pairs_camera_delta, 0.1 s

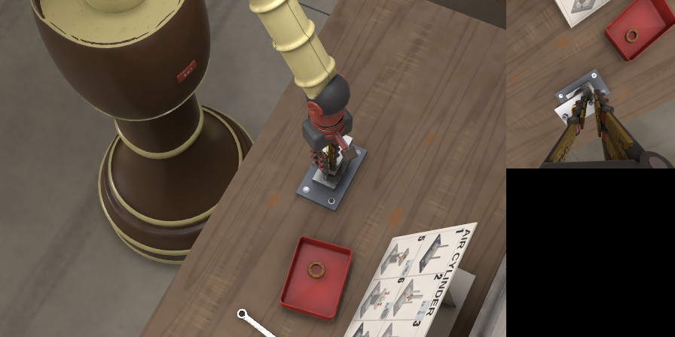R 158 -17 1804, 7 43 90, -84 51 -18, 14. Camera 1767, -8 -43 -90

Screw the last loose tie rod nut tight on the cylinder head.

position x=-2 y=+1 z=-1 rotation rx=+1.7 ry=+9.6 rz=+19.6 grip=-5
